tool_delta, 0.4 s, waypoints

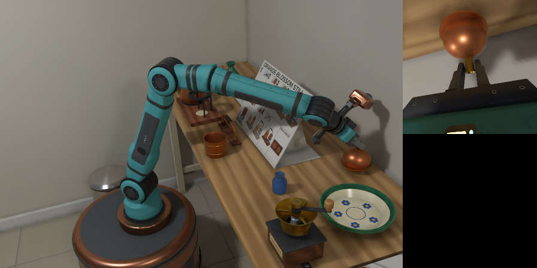R 482 769 1168, 69 71 15, -21 0 98, 22. Camera 872, -4 50 86, 100 9 0

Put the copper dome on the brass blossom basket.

R457485354494499494487
